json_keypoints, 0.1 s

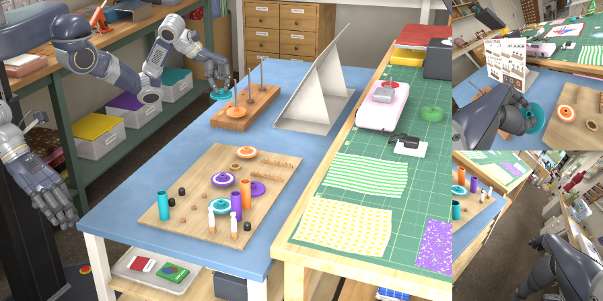R 457 -258 173, 0 0 -100, 100 0 0, 96, tips 15 -12 123, 21 106 124, 4 106 125, -13 107 122, -28 104 102. L 446 437 195, 28 -18 -94, -51 -86 1, 6, tips 15 -31 125, 16 -60 126, 6 -44 66, -10 -41 59, -21 -40 53. Base. Camera 1282 -827 808, -48 73 -48, 85 53 -5
{"right": {"points": [457.3, -257.7, 292.7, 399.1, -257.5, 172.8, 515.1, -257.5, 172.6], "thumb": [15.0, -11.9, 123.1], "index": [21.1, 105.6, 124.2], "middle": [4.0, 106.2, 125.3], "ring": [-12.5, 106.7, 121.6], "little": [-28.2, 104.4, 102.2]}, "left": {"points": [412.4, 458.6, 308.3, 439.7, 426.3, 195.2, 452.9, 448.4, 195.0], "thumb": [15.4, -31.4, 124.6], "index": [16.0, -59.8, 125.8], "middle": [6.0, -44.4, 65.6], "ring": [-9.6, -41.1, 58.7], "little": [-21.2, -40.2, 53.3]}, "base": [0.0, 0.0, 0.000]}

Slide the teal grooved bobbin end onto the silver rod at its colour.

{"right": {"points": [457.2, -257.6, 292.8, 399.1, -257.5, 172.9, 515.1, -257.5, 172.7]}, "left": {"points": [402.2, 508.3, 321.5, 431.2, 478.8, 208.4, 441.4, 496.0, 208.3], "thumb": [16.1, -37.7, 123.1], "index": [16.8, -53.7, 124.1], "middle": [5.9, -44.3, 66.2], "ring": [-9.7, -41.3, 58.6], "little": [-20.9, -40.2, 53.3]}}
